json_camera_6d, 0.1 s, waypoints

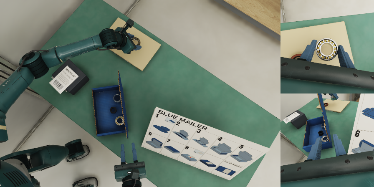R -48 210 872, -12 -79 60, 99 -13 3, 30. L -24 -243 1055, 48 -13 87, 53 83 -17, 55. Base. Camera 1058, 0 -22 -98
{"right": {"position": [-0.048, 0.210, 0.872], "rotation": [-0.056, -0.601, -0.797, 0.991, -0.131, 0.029], "gripper": 0.030}, "left": {"position": [-0.024, -0.243, 1.055], "rotation": [0.698, -0.542, -0.468, 0.530, 0.830, -0.171], "gripper": 0.055}, "base": [0.000, 0.000, 0.000]}

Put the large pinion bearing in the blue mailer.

{"right": {"position": [-0.048, 0.210, 0.871], "rotation": [-0.057, -0.605, -0.794, 0.991, -0.128, 0.026], "gripper": 0.030}, "left": {"position": [-0.095, -0.173, 1.031], "rotation": [0.795, -0.387, -0.467, 0.329, 0.922, -0.204], "gripper": 0.042}, "base": [0.000, 0.000, 0.000]}
